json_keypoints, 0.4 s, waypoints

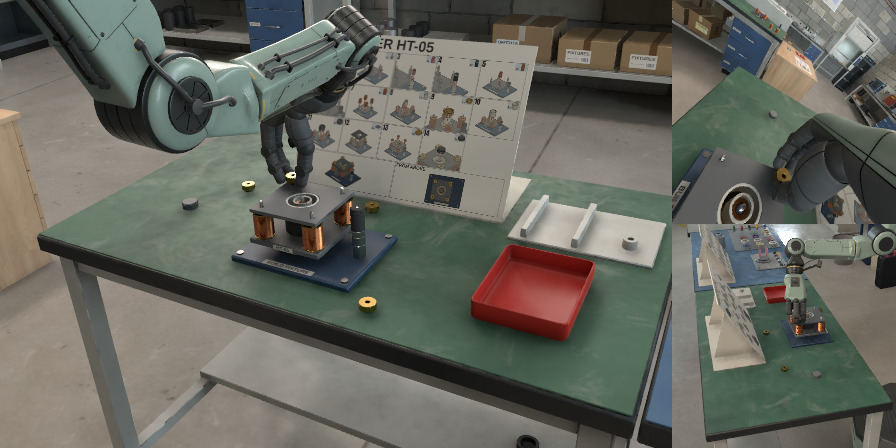R 576 204 110, 0 0 -100, -1 100 0, 18, tips 19 37 149, 31 73 150, 8 77 151, -13 48 80. Base. Camera -84 -589 565, 61 64 -47, 71 -71 -5
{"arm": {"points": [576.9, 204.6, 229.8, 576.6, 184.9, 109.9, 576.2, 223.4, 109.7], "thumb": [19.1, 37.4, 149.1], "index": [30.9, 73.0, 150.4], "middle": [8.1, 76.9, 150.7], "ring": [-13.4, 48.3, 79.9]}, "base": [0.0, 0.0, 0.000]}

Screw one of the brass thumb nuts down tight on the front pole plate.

{"arm": {"points": [576.0, 204.9, 229.4, 570.5, 196.8, 109.4, 581.9, 213.3, 109.4], "thumb": [24.1, 73.2, 133.7], "index": [27.8, 55.5, 143.3], "middle": [6.9, 56.0, 140.5], "ring": [-13.4, 48.4, 73.8]}, "base": [-0.2, 0.0, 0.000]}
